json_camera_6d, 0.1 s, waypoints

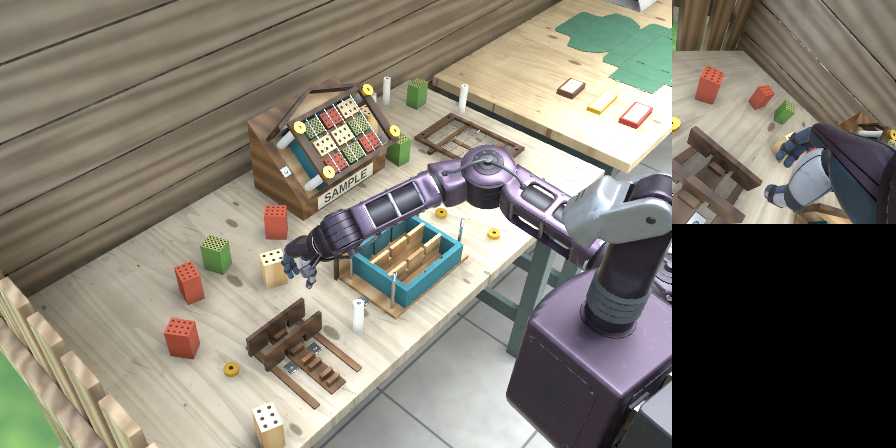R -67 104 1268, 0 74 67, -71 -47 53, 30, tips 13 18 104, 20 61 105, 5 61 105, -8 34 56, -18 33 50. Base. Camera 1076, 0 -74 -67
{"arm": {"position": [-0.067, 0.104, 1.268], "rotation": [-0.706, 0.475, -0.525, -0.708, -0.472, 0.525], "gripper": 0.030, "thumb": [0.013, 0.018, 0.104], "index": [0.020, 0.061, 0.105], "middle": [0.005, 0.061, 0.105], "ring": [-0.008, 0.034, 0.056], "little": [-0.018, 0.033, 0.050]}, "base": [0.000, 0.000, 0.000]}

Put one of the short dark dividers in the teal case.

{"arm": {"position": [-0.117, 0.152, 1.269], "rotation": [-0.720, 0.449, -0.529, -0.694, -0.484, 0.534], "gripper": 0.031, "thumb": [0.013, 0.017, 0.105], "index": [0.021, 0.061, 0.106], "middle": [0.005, 0.061, 0.105], "ring": [-0.009, 0.033, 0.055], "little": [-0.018, 0.033, 0.050]}, "base": [0.001, 0.000, 0.000]}
